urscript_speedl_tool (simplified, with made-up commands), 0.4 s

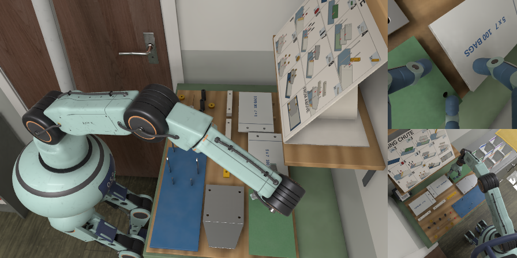R 180 871 504, 7 82 57, 91 -29 31, 55, tips 0 -35 147, 31 18 147, -31 18 147. Base. Camera 932, -5 76 65, 100 6 0

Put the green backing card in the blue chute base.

speedl(in_tool([-0.013, -0.008, 0.021, 0.00, 0.00, 0.00]), a=5)
rq_move(173)
set_thumb([0.000, 0.013, -0.001])
set_index([-0.011, -0.005, 0.000])
set_middle([0.011, -0.005, 0.000])
set_base([0.000, 0.000, 0.000])
